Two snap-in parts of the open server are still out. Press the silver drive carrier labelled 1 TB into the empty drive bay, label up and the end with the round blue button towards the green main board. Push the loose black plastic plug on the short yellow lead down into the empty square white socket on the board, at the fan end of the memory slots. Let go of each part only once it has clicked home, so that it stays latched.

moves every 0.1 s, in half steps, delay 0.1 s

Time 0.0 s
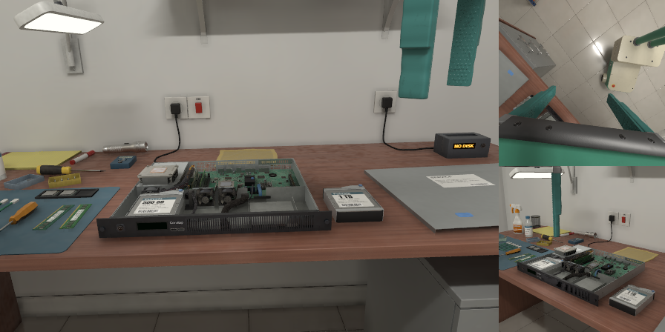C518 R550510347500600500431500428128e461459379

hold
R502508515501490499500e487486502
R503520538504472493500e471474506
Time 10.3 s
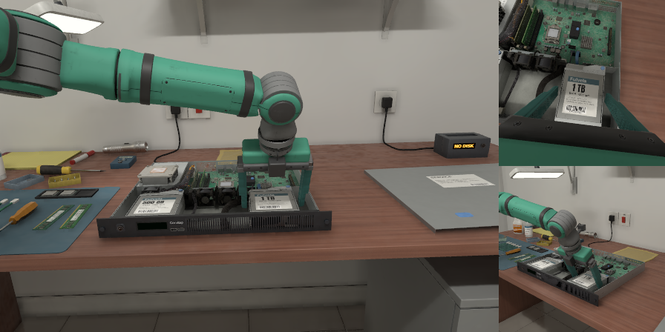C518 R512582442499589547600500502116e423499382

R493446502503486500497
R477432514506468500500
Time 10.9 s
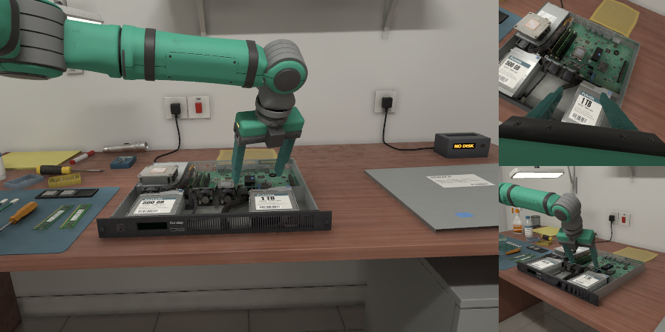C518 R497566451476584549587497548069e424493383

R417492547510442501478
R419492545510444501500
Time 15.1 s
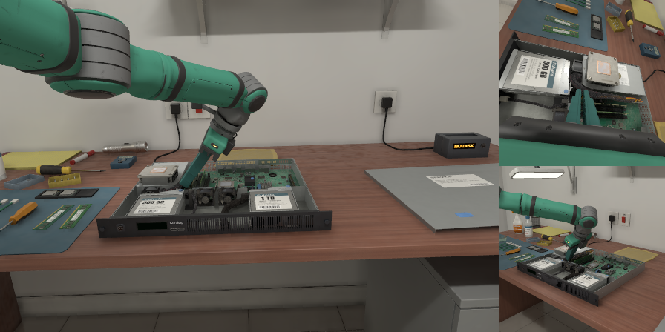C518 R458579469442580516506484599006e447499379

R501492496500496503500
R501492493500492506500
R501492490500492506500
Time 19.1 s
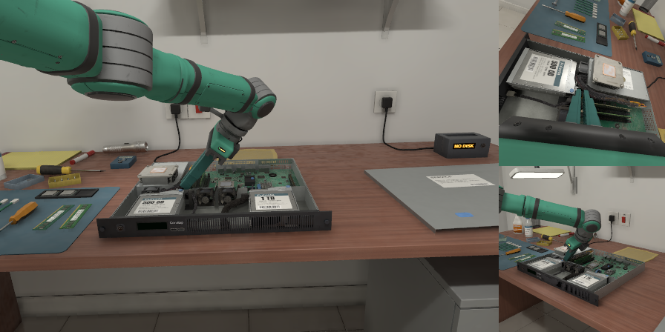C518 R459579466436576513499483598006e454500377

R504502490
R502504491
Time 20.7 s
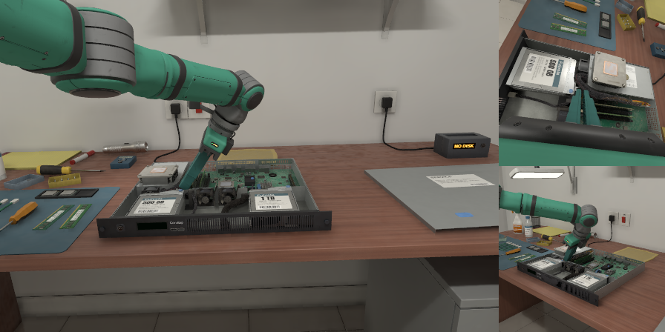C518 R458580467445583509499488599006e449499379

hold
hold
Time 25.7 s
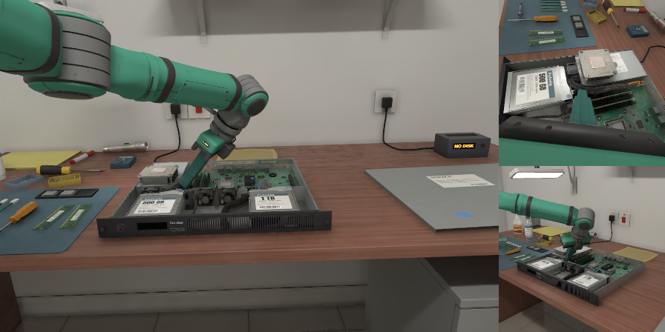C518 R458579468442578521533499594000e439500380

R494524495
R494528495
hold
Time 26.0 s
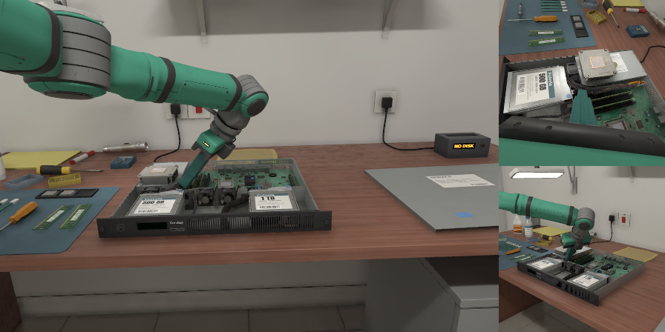C518 R458579468442578521533499594000e439500380

hold
R495524493
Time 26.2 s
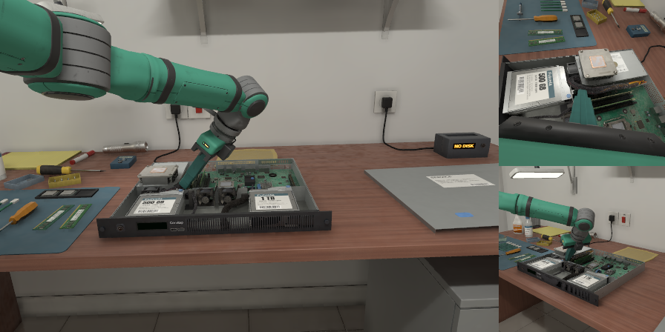C518 R458579468442578521533499594000e439500380

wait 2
R495526493
R495528493
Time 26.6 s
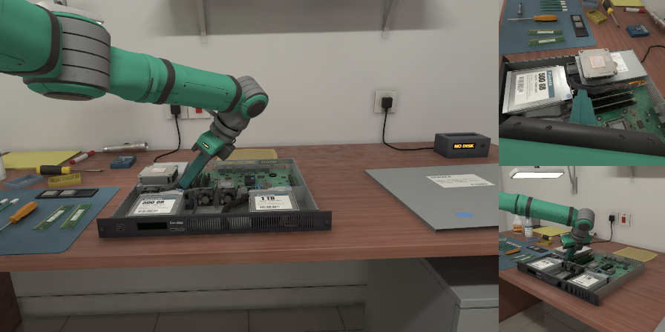C518 R458579468442578522533499594000e439500380

hold
hold
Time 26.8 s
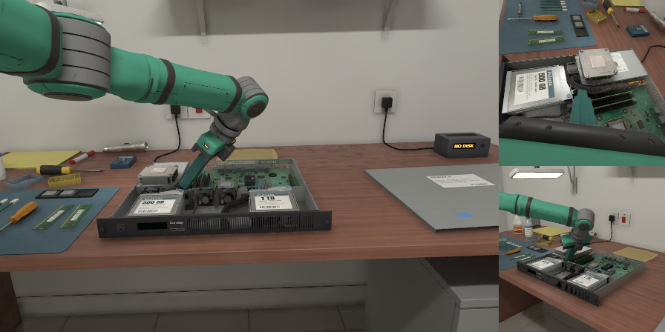C518 R458580468441578522533499594000e439500380

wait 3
R498512496
R500502500
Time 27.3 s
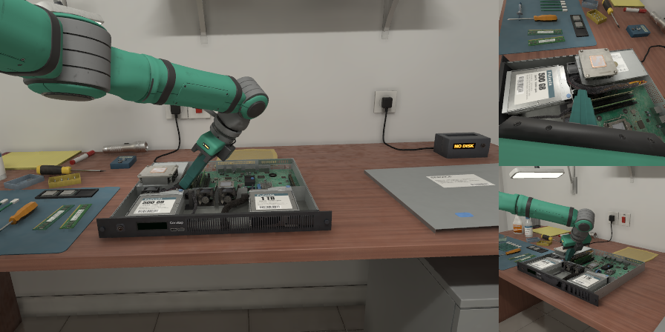C518 R458580468442578521533499594000e439500380

R500498500
hold
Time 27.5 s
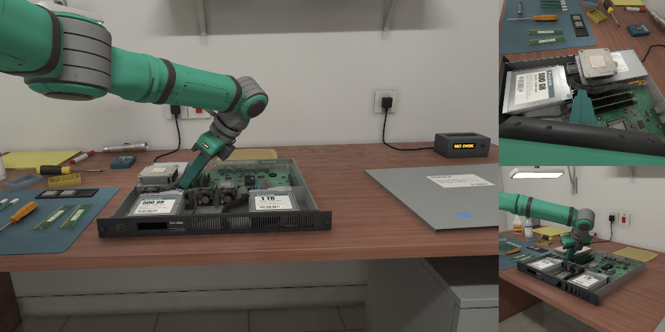C518 R458580468442579521533500594000e440500380

hold
hold
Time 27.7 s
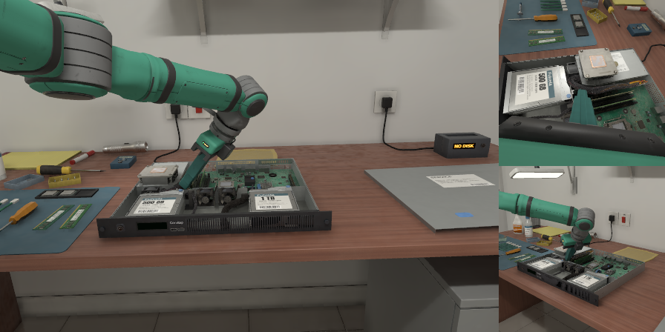C518 R458580468442579520533500594000e440500380

R497508500
R497516500
R496520499
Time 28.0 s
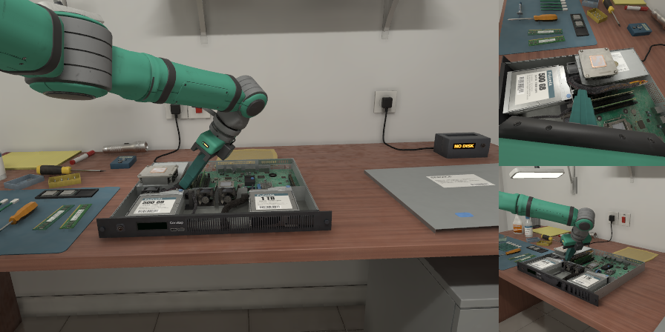C518 R458580468442579520533500594000e440500380

R494526497
R493530499
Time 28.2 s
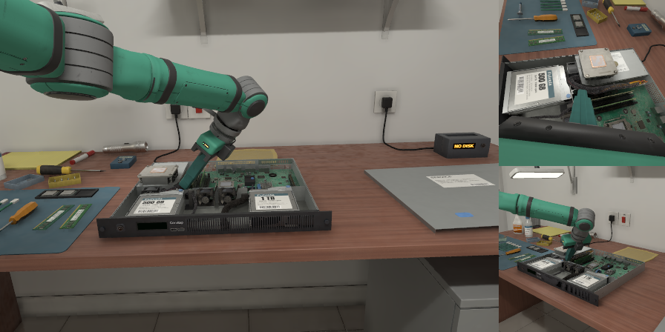C518 R458580468442579521533499594000e440500380

R491530498
R493532496
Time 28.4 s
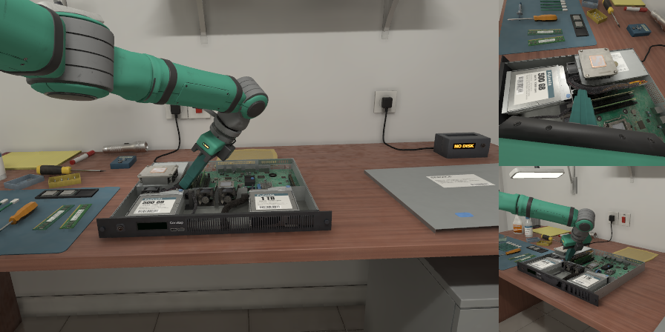C518 R458580468441578521533499594000e441500380

hold
hold
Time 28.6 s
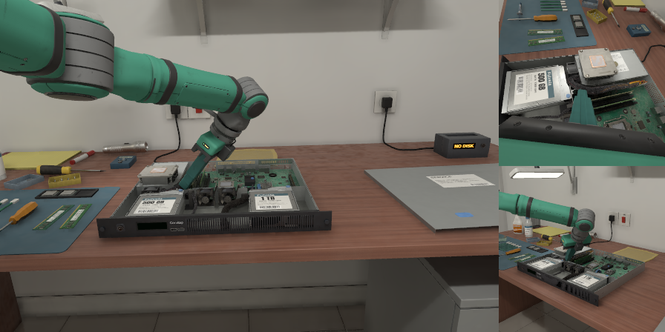C518 R458580468441578521533499594000e441500380

R493534496
hold
R491536495
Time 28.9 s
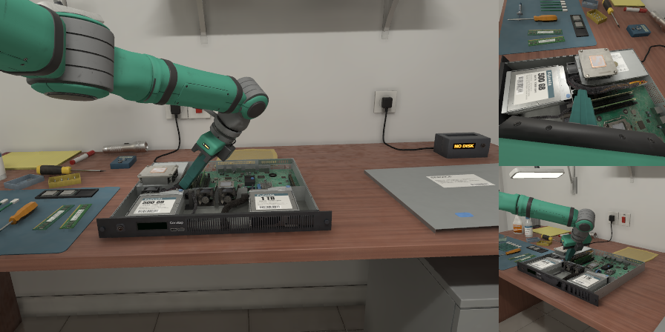C518 R458580468441578521533499594000e441500380

hold
hold
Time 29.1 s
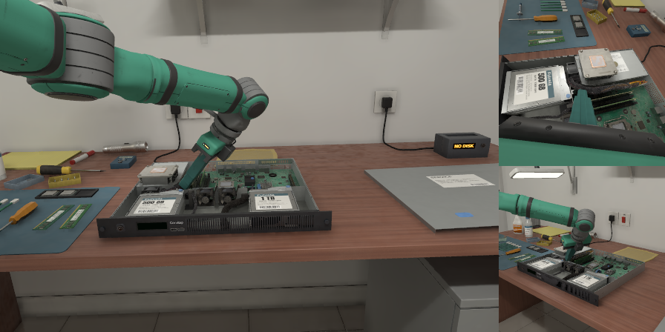C518 R458580468441578521533499594000e440500380

R496524496
R497514497
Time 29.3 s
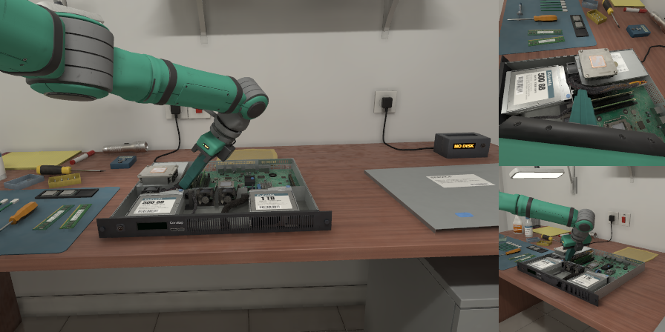C518 R458580468441578521533499594000e440500380

R499504499
R501494499
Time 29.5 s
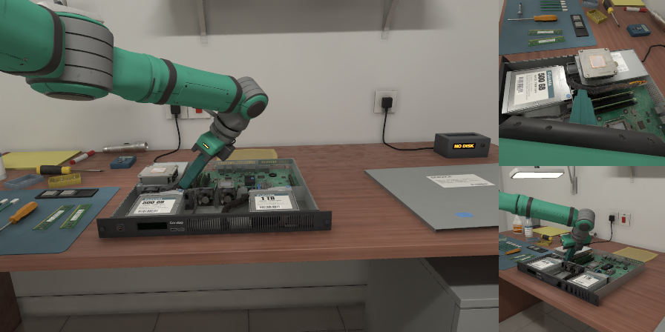C518 R458580468442579521533500594000e440500380

R501476499
R503458500499500499517
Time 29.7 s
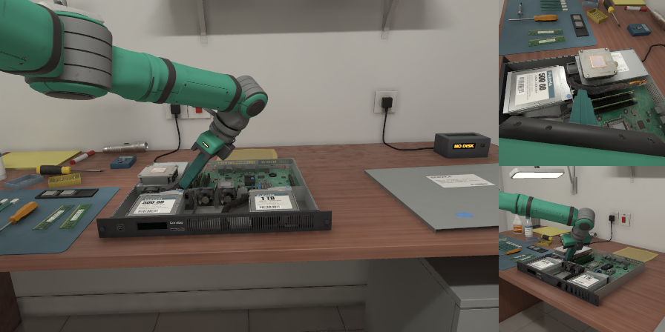C518 R458578468442579520533500594000e439499381

R506444503
R511436502500500500540
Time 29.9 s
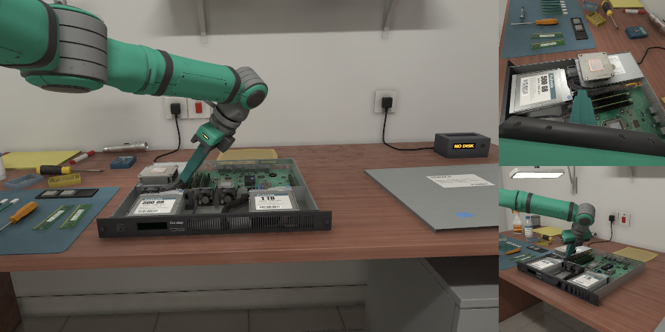C518 R459572468442579520533500594017e438496382

R516430501500498500527
R521432500500498500520
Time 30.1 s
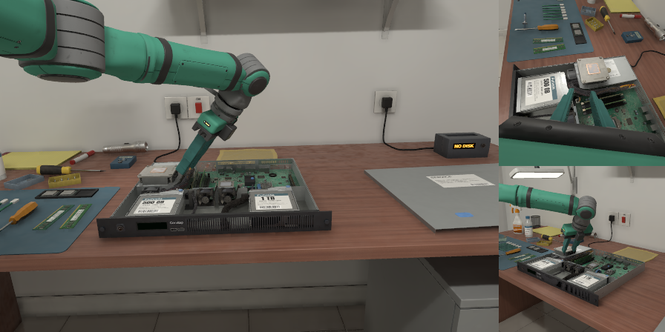C518 R460564468442579520533500595044e438492383

R521442500
R516458501
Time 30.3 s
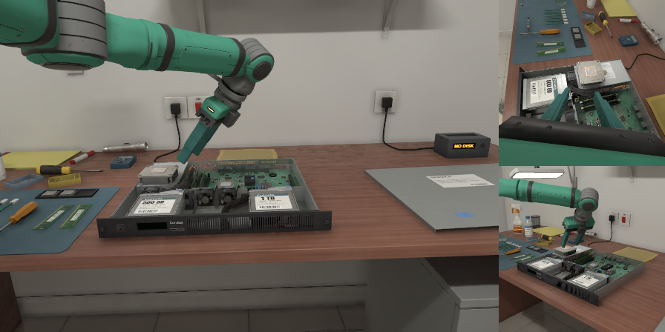C518 R463558468442579520532500595060e439488383

R509476502
hold
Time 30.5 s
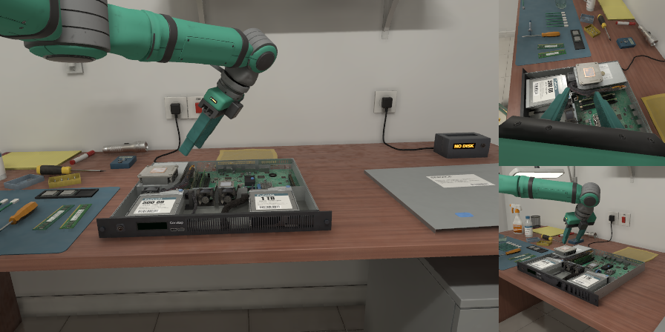C518 R464555468442579520532500595060e440487383

hold
hold
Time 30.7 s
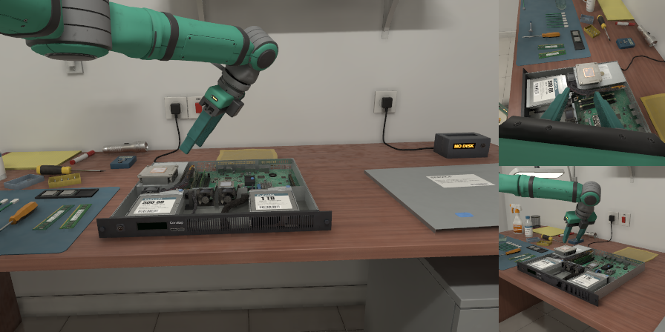C518 R464555468442579520532500595060e440487383

hold
hold
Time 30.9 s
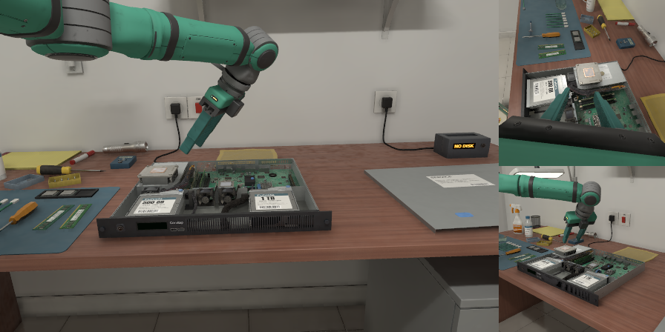C518 R464555468442579520532500595060e440487383

hold
hold
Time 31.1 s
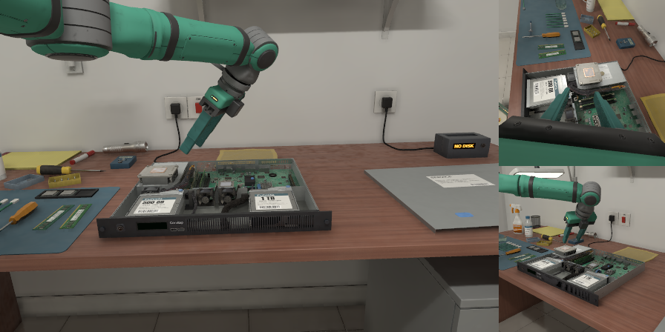C518 R464555468442579520532500595060e440487383

hold
hold
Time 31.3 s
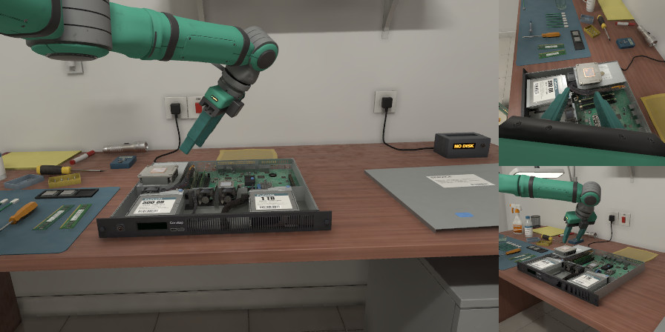C518 R464555468442579520532500595060e440487383

done
